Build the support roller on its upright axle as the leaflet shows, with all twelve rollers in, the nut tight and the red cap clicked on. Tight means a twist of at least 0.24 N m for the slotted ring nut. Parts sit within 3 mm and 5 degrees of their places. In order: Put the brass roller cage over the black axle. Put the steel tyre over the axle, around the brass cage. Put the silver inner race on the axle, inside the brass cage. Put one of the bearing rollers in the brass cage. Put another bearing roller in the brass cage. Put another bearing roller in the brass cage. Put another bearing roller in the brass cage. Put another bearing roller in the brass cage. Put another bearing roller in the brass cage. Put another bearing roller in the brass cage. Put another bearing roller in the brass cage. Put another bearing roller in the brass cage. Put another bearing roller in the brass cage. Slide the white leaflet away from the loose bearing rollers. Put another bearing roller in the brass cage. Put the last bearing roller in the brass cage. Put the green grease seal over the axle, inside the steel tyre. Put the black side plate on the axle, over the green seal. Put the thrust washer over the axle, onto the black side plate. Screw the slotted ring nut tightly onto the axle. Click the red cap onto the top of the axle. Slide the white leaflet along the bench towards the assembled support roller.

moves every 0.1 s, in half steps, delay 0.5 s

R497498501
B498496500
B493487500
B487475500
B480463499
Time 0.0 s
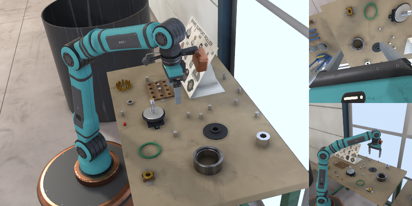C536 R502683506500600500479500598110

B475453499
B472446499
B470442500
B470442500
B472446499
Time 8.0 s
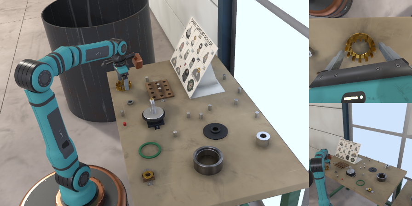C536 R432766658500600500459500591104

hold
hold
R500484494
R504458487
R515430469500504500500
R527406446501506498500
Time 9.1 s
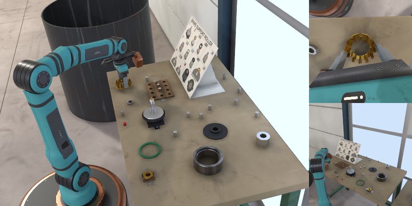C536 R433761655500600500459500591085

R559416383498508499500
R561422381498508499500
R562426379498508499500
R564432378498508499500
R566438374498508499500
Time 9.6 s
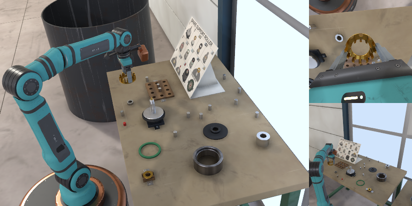C536 R443742638500600500464499593085

R567448371499508497500
R568460369499508497500
R568478369498508499500
R570500369498508499500
R564532380498508499500
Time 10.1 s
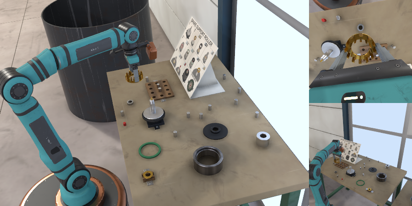C536 R456728615500600500470500595085

R554570398498508499500
R538602424498506499500
R522626453498506499500
R510626476
R503612491
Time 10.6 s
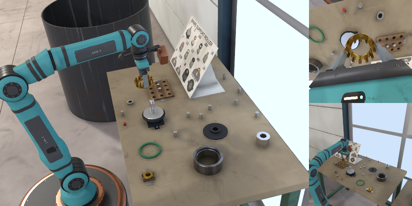C536 R469723590500600501475499597085

R499582496
hold
R498520499
hold
hold
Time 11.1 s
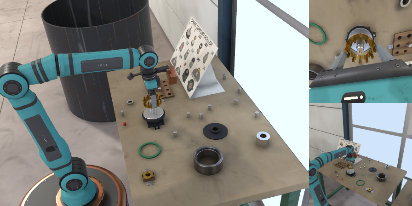C536 R476743578500600500479500598085

hold
hold
hold
hold
hold
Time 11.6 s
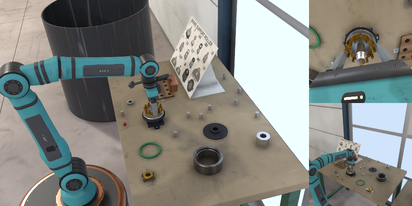C536 R476752578500600500479500598085

R497496501
hold
hold
R497506501
R495512503
R495516503500502500500
R496514501
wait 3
R498498499
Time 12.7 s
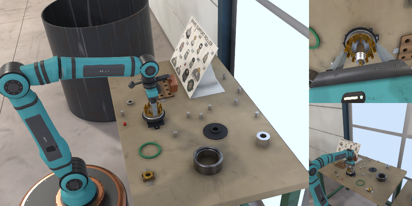C536 R476752578500600500479500598085

hold
hold
R498498499500500500513
hold
hold
hold
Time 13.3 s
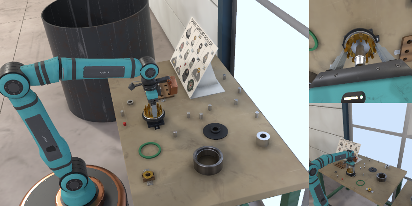C536 R475755578500600500480500598085

R498482499
R498450499
R502414494
R510384484
R525380462
R544392433
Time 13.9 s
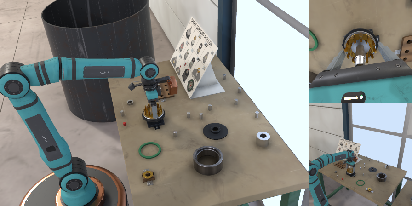C536 R475755578500600500480500598098

R561418407
R574444388
R583470380500500500460
R585488375500500500460
R585504373498500499460
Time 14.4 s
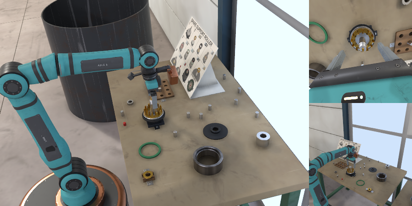C536 R477737575500600500480500598098

R586514371498500499480
R585524373
R585530373
R585536375
R584542376
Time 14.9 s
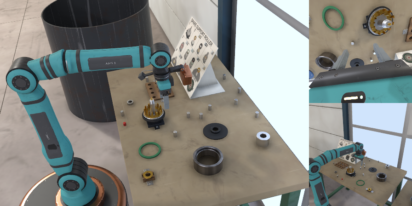C536 R492729554500600501480499598064

R583548378
R581554380
R580560381
R576566386
R565570402
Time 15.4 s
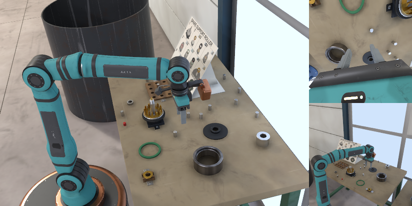C536 R509734530500600501480499598055

R551568424
R531556451
hold
hold
hold
